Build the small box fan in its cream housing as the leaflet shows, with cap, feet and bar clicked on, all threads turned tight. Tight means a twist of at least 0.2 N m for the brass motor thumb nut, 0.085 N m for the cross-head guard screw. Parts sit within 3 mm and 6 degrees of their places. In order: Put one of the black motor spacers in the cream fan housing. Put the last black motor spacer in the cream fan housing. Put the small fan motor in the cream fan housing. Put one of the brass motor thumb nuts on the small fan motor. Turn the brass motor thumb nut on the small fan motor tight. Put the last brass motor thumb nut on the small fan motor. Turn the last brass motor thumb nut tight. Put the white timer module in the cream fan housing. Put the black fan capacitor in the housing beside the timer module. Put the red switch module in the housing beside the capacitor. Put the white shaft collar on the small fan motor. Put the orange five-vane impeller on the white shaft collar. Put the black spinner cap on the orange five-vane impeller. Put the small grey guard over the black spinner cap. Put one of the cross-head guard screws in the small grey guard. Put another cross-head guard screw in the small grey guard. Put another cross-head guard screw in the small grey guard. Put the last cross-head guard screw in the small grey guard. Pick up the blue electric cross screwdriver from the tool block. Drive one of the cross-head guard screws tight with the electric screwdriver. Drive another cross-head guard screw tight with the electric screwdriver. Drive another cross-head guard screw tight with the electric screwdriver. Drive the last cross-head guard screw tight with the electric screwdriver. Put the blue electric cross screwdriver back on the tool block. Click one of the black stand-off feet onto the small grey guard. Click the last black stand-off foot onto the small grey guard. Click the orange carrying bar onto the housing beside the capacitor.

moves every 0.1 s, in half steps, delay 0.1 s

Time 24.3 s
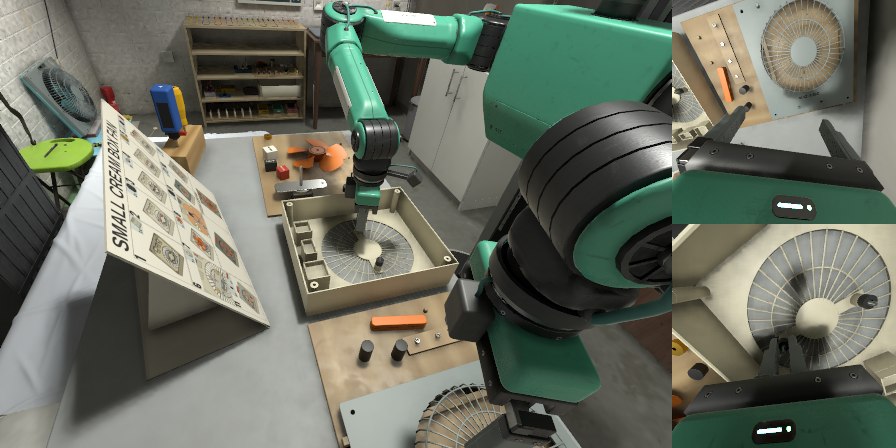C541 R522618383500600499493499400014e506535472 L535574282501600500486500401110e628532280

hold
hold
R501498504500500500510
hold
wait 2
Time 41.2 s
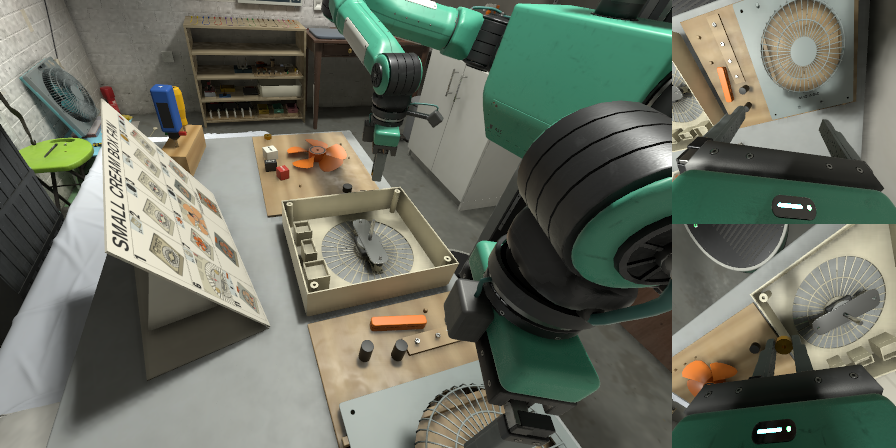C541 R530593395500600500504500400024e507521481 L535574282501600500486500401110e628532280

R503500389497426499500e511514392
R504502391497426499500
R503514393498424501500
R503530400498424501500
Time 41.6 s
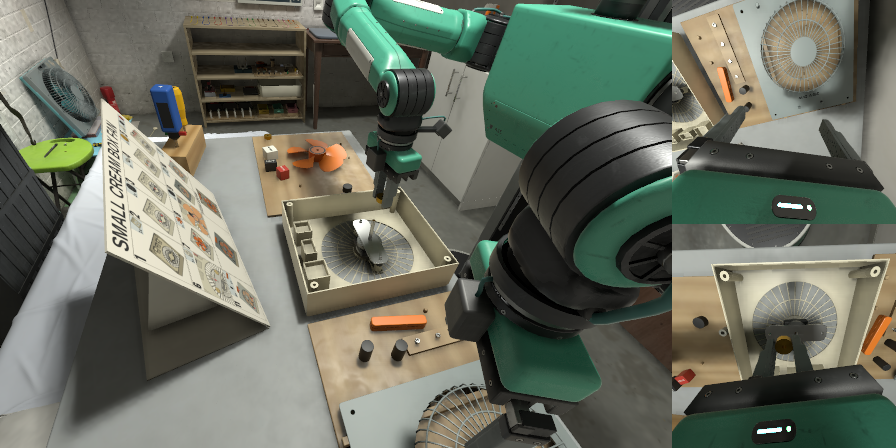C541 R531594371501600500554499416024e510525459 L535574282501600500486500401110e628532280

R502556424498428501500
R501574448498434501500
R499568477498448501500
R500548494498464501500
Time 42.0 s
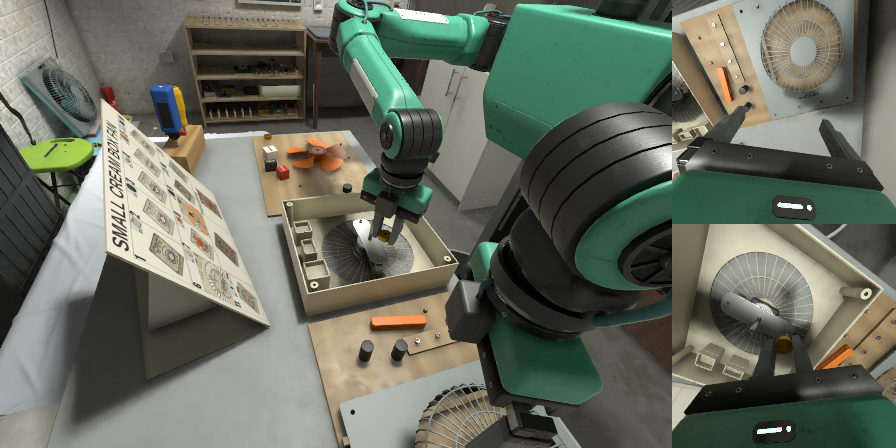C541 R531606356501600500588499452024e513534446 L535574282501600500486500401110e628532280

R501524502498482501500
hold
hold
R499498503
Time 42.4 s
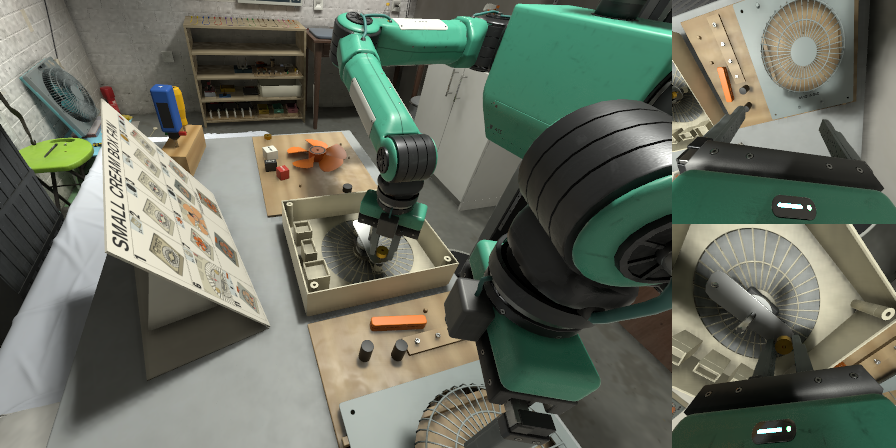C541 R531611356501600499593499463024e513536446 L535574282501600500486500401110e628532280

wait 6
R501498504
hold
hold
hold
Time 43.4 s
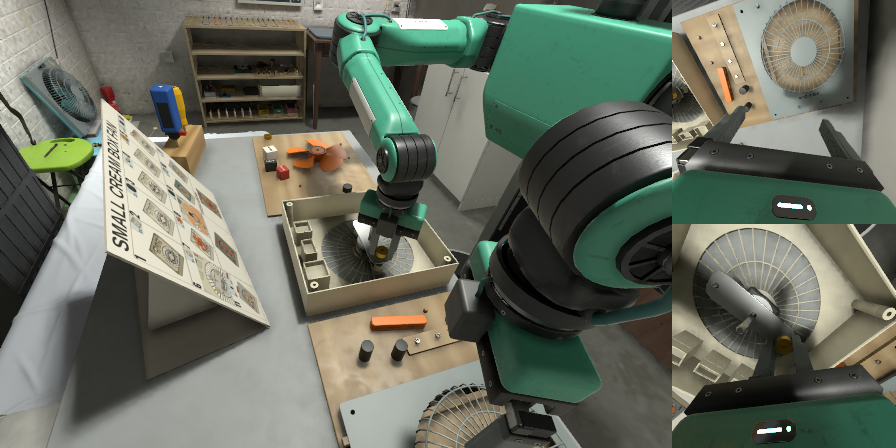C541 R531611356501600499593499463024e513536446 L535574282501600500486500401110e628532280

R501500504
R501504504
R501508504
R501508502
R501506502
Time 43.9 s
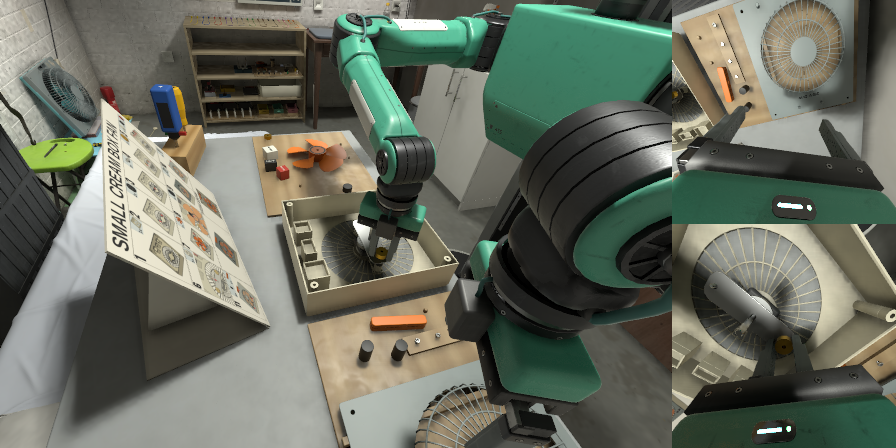C541 R531612356501600499593499463024e513537446 L535574282501600500486500401110e628532280

hold
R501498502
hold
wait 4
R501498502500548500505
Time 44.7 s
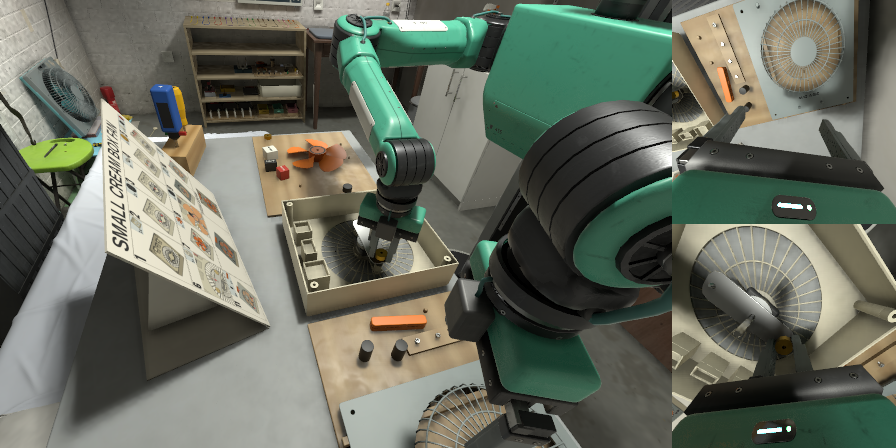C541 R531613356501600499593499463024e513537446 L535574282501600500486500401110e628532280

R501498502500596500500
R501498502500622500500
R501498502500624500500
R501498502500624500500
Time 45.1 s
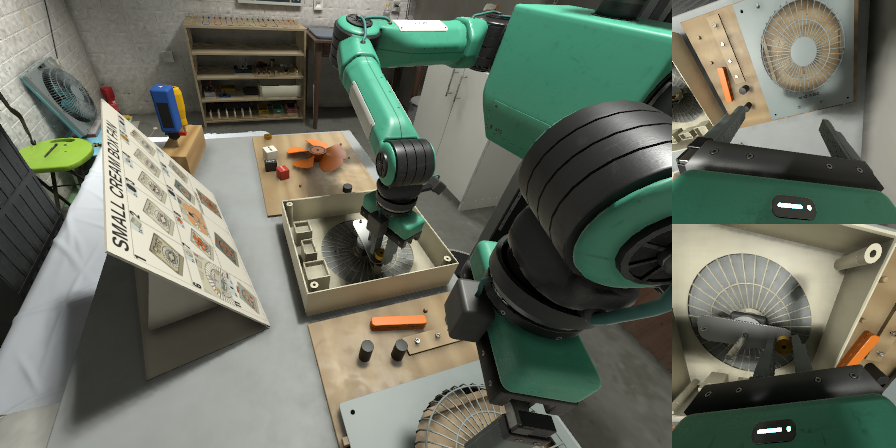C541 R531613356501600500541499409023e513537446 L535574282501600500486500401110e628532280

R501498502500622500500e503496497
R501496502501622502500
R501496502501624502500
R501496502498624501500
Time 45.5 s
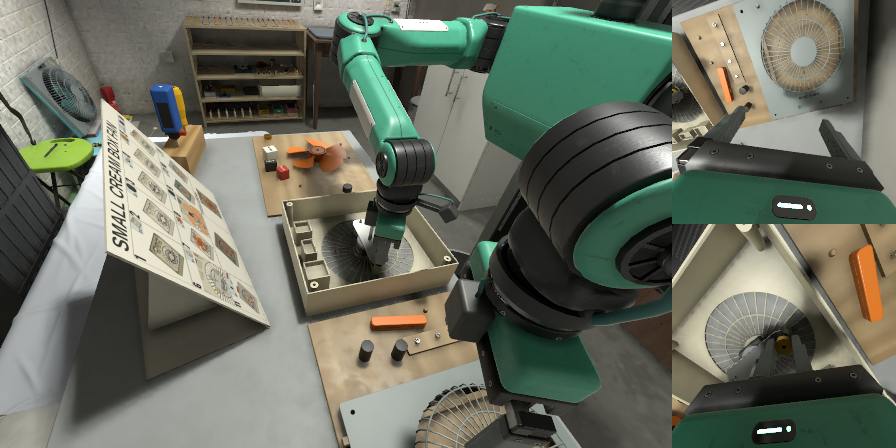C541 R531613356501600500455500411023e514536445 L535574282500600500486500401110e628533280

R501496502498622501500
R501496502500622500500
R501496502500624500500e502494495
R501496504501624502500
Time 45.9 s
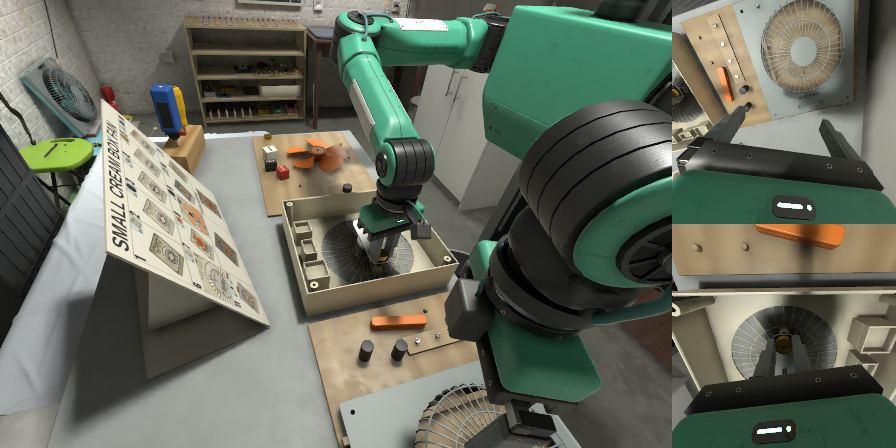C541 R531613356501600499403501478023e514535445 L535574282501600500486500401110e628533280

R501496504501622502500
R501496504500622500500
R501496504500618500500
R501496504501590502500
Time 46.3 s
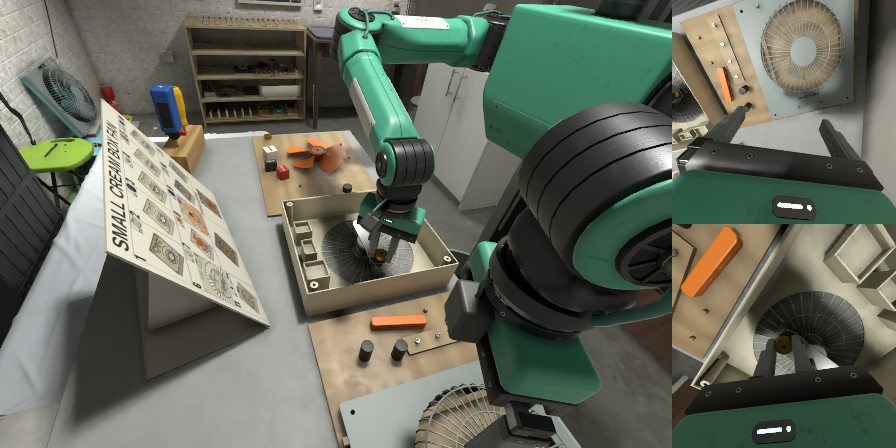C541 R531613356501600500420501560023e514534445 L535574282501600500486500401110e628532280

R501496502500562500500
R501496502500544500500e503494492
R501496502500542500500
R501496504500540500500
